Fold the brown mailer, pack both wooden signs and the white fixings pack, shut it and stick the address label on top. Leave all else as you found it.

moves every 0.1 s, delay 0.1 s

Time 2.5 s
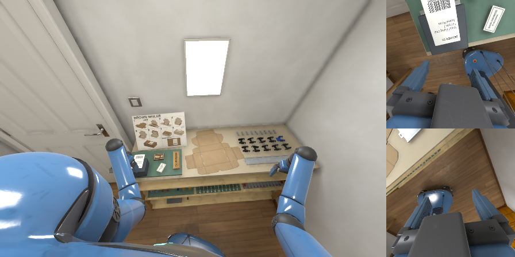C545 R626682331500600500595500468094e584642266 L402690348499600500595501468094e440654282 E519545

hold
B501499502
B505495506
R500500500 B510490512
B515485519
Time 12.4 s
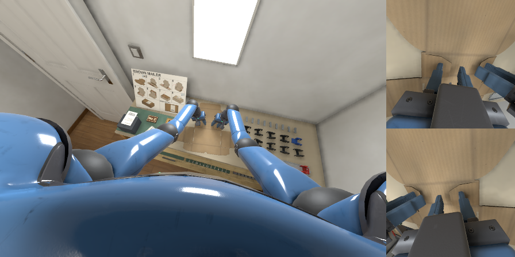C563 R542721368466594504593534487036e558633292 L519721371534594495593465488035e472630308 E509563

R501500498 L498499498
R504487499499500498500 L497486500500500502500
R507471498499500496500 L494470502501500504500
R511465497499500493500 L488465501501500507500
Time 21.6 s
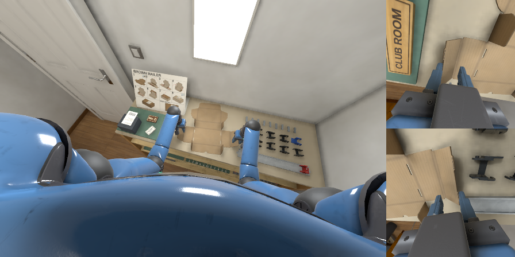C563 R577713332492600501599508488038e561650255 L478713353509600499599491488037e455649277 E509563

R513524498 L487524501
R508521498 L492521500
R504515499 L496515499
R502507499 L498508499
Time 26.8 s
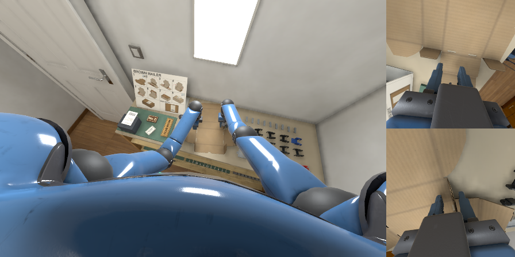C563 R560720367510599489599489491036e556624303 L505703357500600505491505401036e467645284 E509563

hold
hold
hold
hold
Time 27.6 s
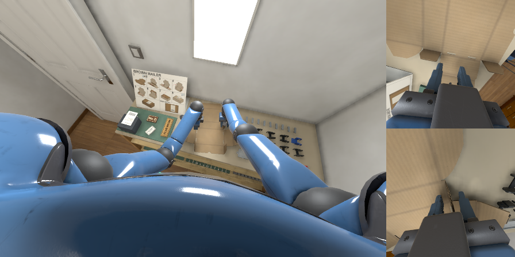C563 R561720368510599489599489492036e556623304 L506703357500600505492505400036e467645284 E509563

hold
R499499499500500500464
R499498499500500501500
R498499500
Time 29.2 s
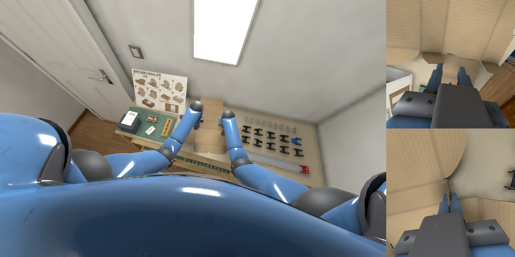C563 R559718365513596526599490488006e555646271 L506703357500600505492505400036e467645285 E509563

R500499495520500498500
R500499495520500498500 L500502499
R500500494519500499500 L500504498
R500500495519500499500 L500507499
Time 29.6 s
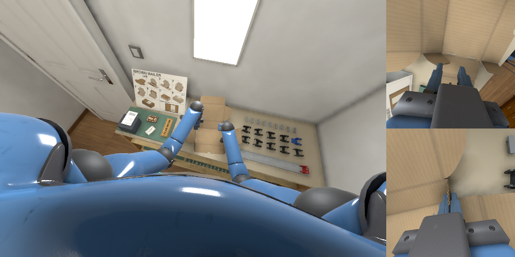C563 R559717363515584552599491485006e555650254 L506703357500600505492505400036e467645284 E509563

R500500495520500498500 L500510500
R500501495520500498500 L500511500
R500501495518499498500 L500510500
R499501497511499499500 L500507500
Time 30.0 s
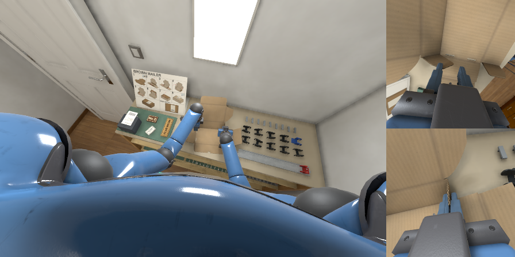C563 R559717361517566573598494483006e556652242 L506707357500600505492505400036e467645284 E509563

L500508501
R499501501 L500507502500500500500
hold
hold
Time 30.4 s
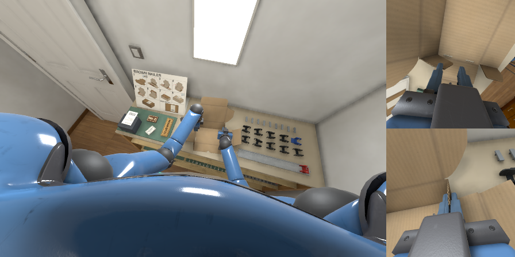C563 R559717360517559579598496482006e556652241 L506708357500600506492506401035e467645285 E509563

hold
R499501502501499499530
hold
hold
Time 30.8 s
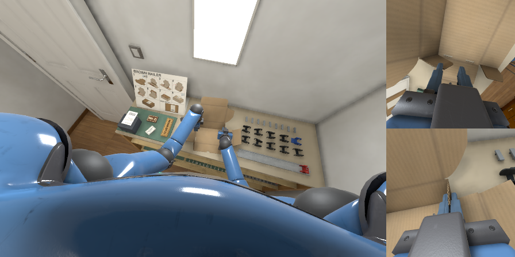C563 R559717360517559579598496482006e556652241 L506708357500600506492506401035e467645285 E509563

hold
hold
hold
L498508498
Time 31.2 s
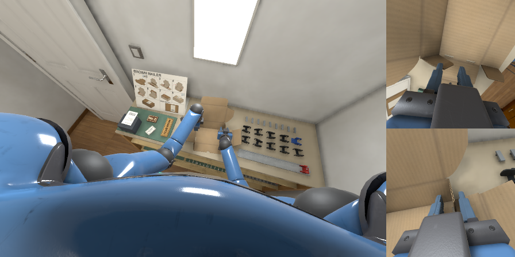C563 R559717360517558580598495483036e556652240 L506708358501600507492507401035e467645285 E509563

L498508496498500500500
R500499500 L498508495496500500500
R499492495 L499508495
R499484488 L499508496497500501500
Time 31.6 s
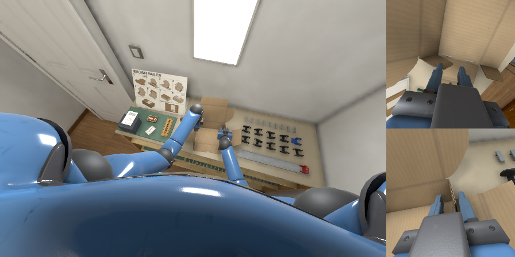C563 R559717360517558580598495483036e556652240 L506708357501600505492505400036e466645284 E509563

R498478479501499500500
R498477471503498500500
R498488462507497501500
R498499457511496501500
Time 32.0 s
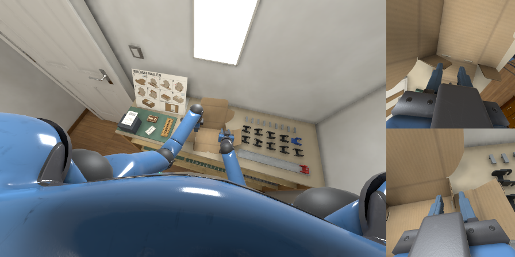C563 R558708351516557581599495484036e558651228 L506708356501600504492504400035e467645284 E509563

R499504467510496501500
R499505481506497501500 L499507499498500500500
R499505488504498500500
R499504489504499500500
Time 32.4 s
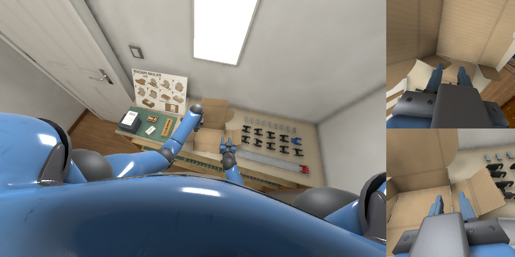C563 R558708336510546588599499489036e559648213 L506708356501600504492504400035e467645285 E509563

R499504489504499500500
R500504488504499500500
R500504489504499501500
R500506491504499500500
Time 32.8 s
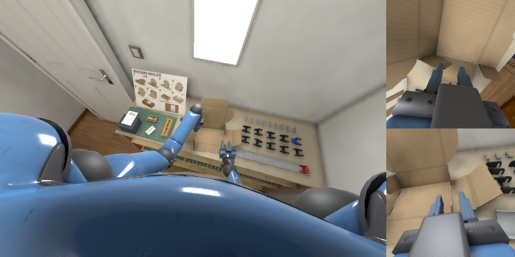C563 R557710330509540591600499491036e560647208 L506708356501600504492504400035e467645284 E509563

R500508494504500500500
R499508495504500500500
R499507495505500500500
R499508494505500500500
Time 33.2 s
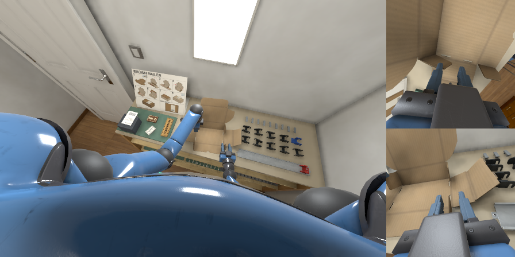C563 R557713326508535593600500491036e560646207 L506708356501600504492504400035e467645285 E509563

R499509494505499500500
R499511493506499499500
R499510494506500499500
R499505497
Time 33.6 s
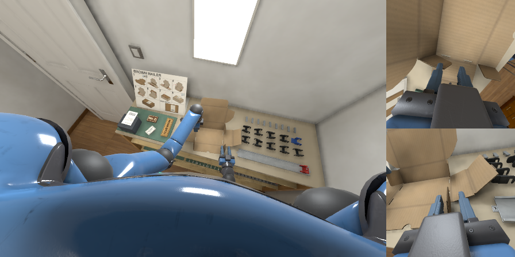C563 R557717323508527596600500492036e561647209 L506708356501600504492504400035e467645285 E509563

hold
hold
hold
hold
R501501502
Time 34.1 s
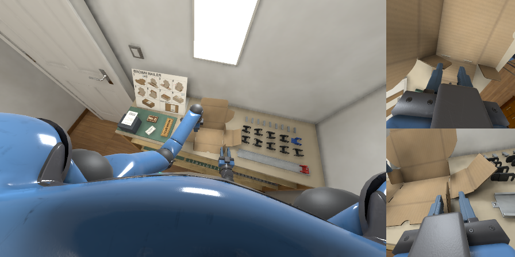C563 R556718322508524597600500492036e561647210 L506708356501600504492504400035e467645285 E509563

R501501503
hold
hold
hold
R500501501499500501464
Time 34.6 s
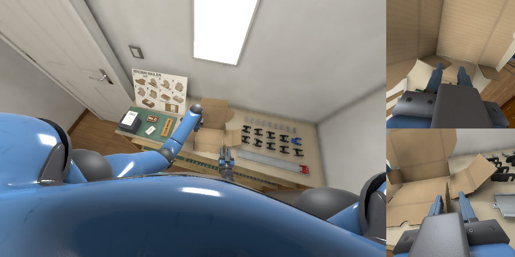C563 R557718322508524597600500492036e561647210 L506708356501600504492504400035e467645284 E509563

hold
hold
R500501502
hold
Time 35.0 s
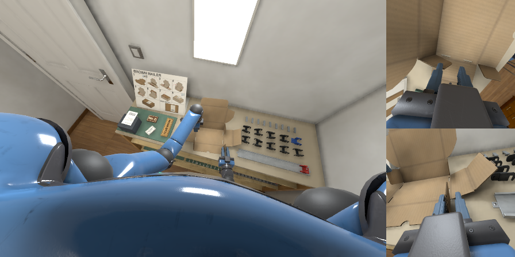C563 R557718322508525597600501492015e561647210 L506708356501600504492504400035e467645285 E509563

hold
R501501500497500500500
R501500501494500500500
R501499502491500500500
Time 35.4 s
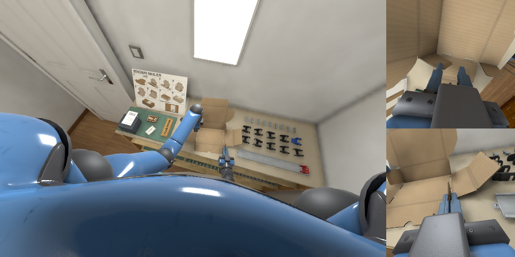C563 R557718323508527596600501492006e561647210 L506708356501600504492504400035e467645284 E509563

R502499502489500501500
R501500502489500501500
R501500501492500500500
R500500501494499500500
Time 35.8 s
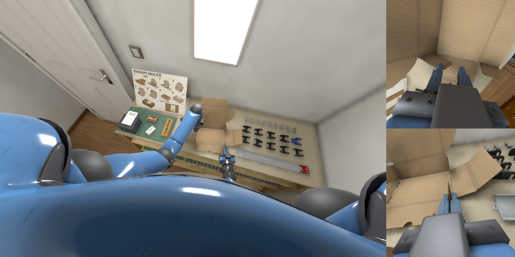C563 R557717324508540591600500491006e561646207 L506708356501600504492504400035e467645284 E509563

R501500501494499500500
R501501501494500501500
R501501501494500501500
R501501502494500500500
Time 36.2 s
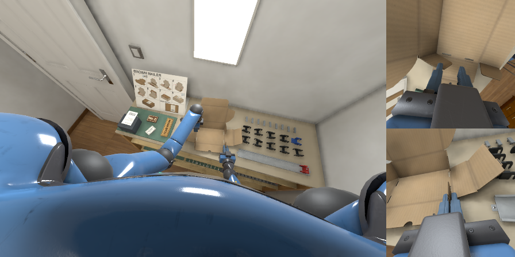C563 R557717325507547588600501491006e560646206 L506708356501600504492504400035e467645284 E509563

R500502502493499500500
R500502502492499500500
R500502501491500500500
R500502502488500501500
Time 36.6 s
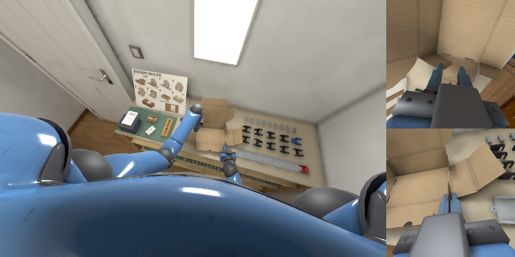C563 R558716326507554584600500492006e559646207 L506708356501600504492504400035e467645284 E509563

R499502504485500501500
R499501505482499502500
R499501506481499502500
R500501507480499502500
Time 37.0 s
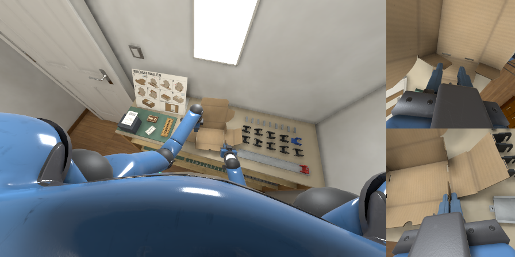C563 R557716327506571570600500492006e558647210 L506708356501600504492504400035e467645285 E509563

R500501508480500502500
R500501509480500502500
R501501509480500502500
R501502509480501502500
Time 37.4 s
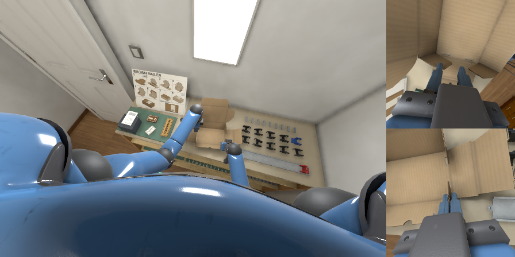C563 R557716330503589546600500493006e557651222 L506708356501600504492504400035e467645285 E509563

R501503509480501502500
R501503509481500502500 L499506499498500500500
R501503509481500502500 L499506498497500500500
R501504509480501501500 L499506495
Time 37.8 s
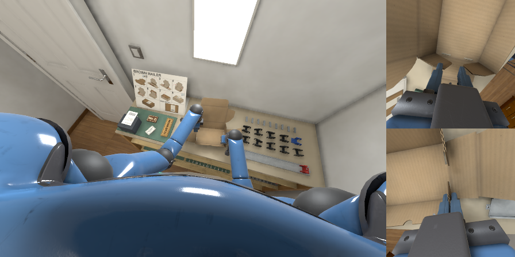C563 R557717332501598518600501493006e556652240 L506708356501600503492503400036e467645284 E509563

R501505509480501501500 L499507493497500501500
R500505508481501501500 L499507491
R500505507483501501500 L499508489
R500504505488501501500 L499509489
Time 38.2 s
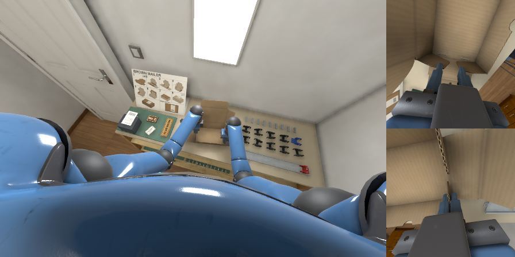C563 R557718335498599489600501493006e557649260 L505709352500600502493502400036e466646283 E509563

R500503503493501500500 L499508491
L499506494
R500502502499501499500
hold
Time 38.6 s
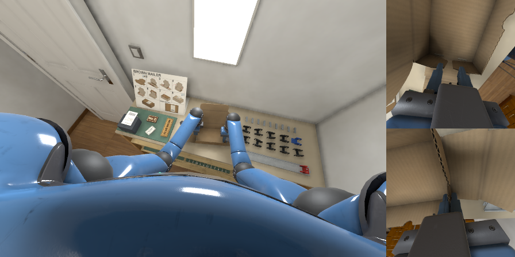C563 R557719335498598480600501493006e557647269 L505711350500600502493502400035e465646280 E509563

hold
hold
R500502501499501499540 L500508497498501500486
R500502501499501499540 L501512498
R500502501500501500540 L502514500
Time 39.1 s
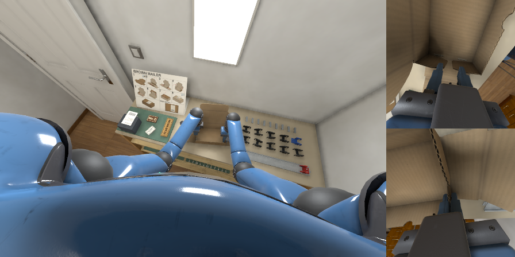C563 R558719336498598479600501493006e557646270 L506711350500600502492502400035e465646281 E509563

R500500502500501499540 L501516501
R501490505502500499540 L501514502
R503479507503500499539 L500512502
R506468509505500499500
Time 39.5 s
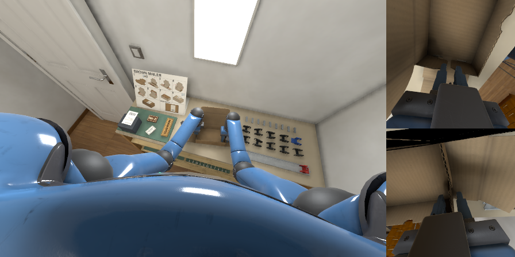C563 R558717337498598480600500493035e557646271 L507712351500600500492500400020e466646283 E509563

R511461512508500498500
R526463514515499496500
R542471515523499495500
R553479515528499494500 L500512502
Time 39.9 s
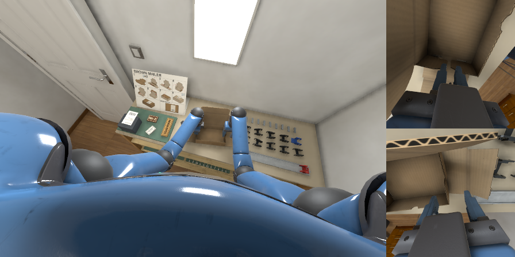C563 R564701340501600494600498493060e558648265 L507712351500600500492500400020e467646283 E509563

R558485515529498493500
R558491517531498493500
R555498519532498493500
R544514519529498493500
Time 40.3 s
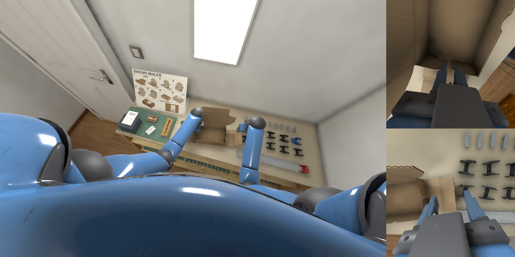C563 R587693346509592537600493494060e560651249 L507712351500600500492500400020e467646284 E509563

R530531518525499493500
R516539513517500495500
R504539507508501498500
R490529505503501499500
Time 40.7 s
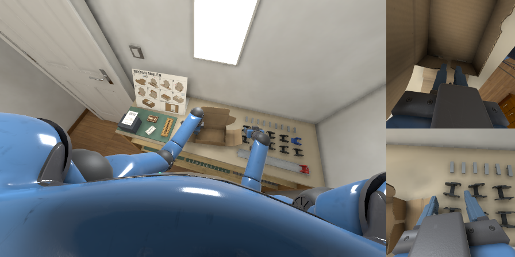C563 R600703352515572568599487492060e558652242 L507712351500600500492500400020e467646284 E509563

R479515505
R477496505
R478482504
R475476505
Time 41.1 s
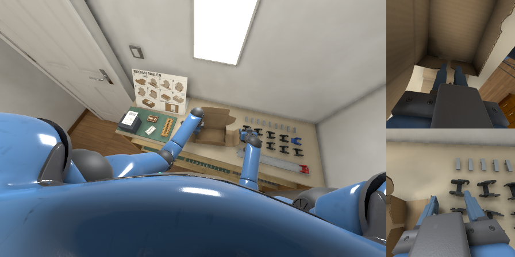C563 R593708353516570570599486491059e557652240 L507712351500600500492500400020e467646283 E509563

R471475506
R466478506
R462484507
R460492507
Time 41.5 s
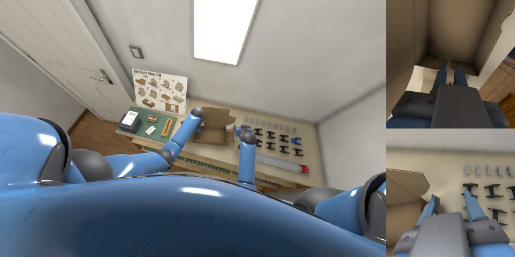C563 R581697354516570569599486491059e556652236 L507712351500600500492500400020e467646284 E509563

R462500507
R467510506
R473517505
R480522504
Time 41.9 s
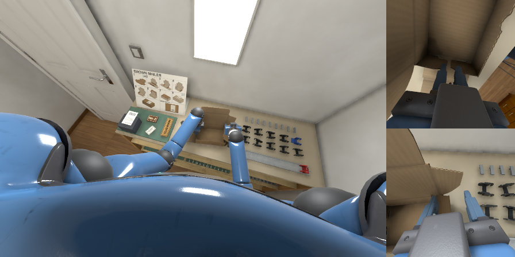C563 R564696356517570570599486491059e557652236 L507712351500600500492500400020e467646283 E509563

R486525504
R491526503
R496526502
R501526502
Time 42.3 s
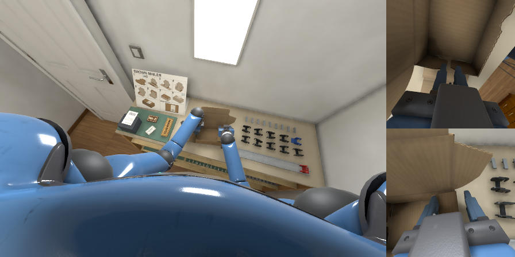C563 R557705356516570570599486491059e557652238 L507712351500600500492500400020e467646283 E509563

R505524502
R508521502
R509519502
R508518502
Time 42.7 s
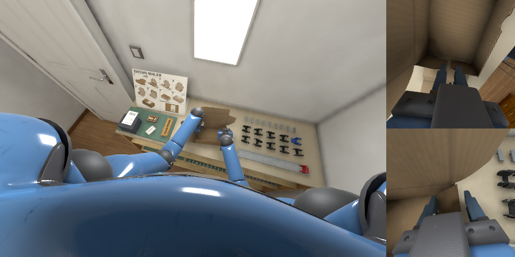C563 R558715356516570570599487491060e557652240 L507712351500600500492500400020e467646284 E509563

R506517502
R503515503
R502518502
hold
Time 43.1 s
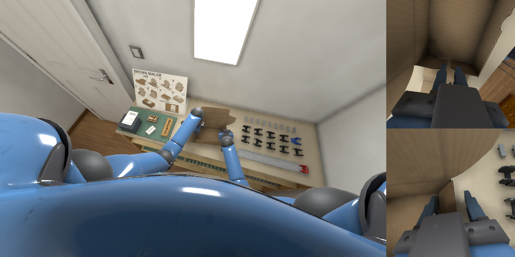C563 R560719357516570570599486491060e557652242 L507712352501600500492500400020e467646284 E509563

R502516503
R503515503
hold
R503514504503500500460
